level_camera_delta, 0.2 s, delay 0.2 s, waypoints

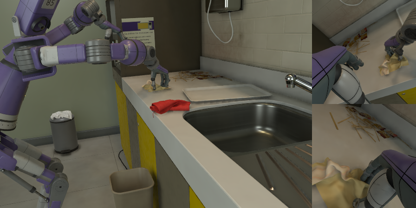R -3 297 1401, -8 99 13, 72 -3 69, 39, tips 16 19 124, 21 73 125, 4 73 125, -12 67 122. L -216 80 1422, 0 100 0, -89 0 -45, 96, tips 15 12 123, 21 -106 124, 4 -106 125, -13 -107 122. Camera 1192, -2 27 96, 100 6 0

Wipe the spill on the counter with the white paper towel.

R512501458499501500501t499500500i500501500m500500500r500501500 L500500500
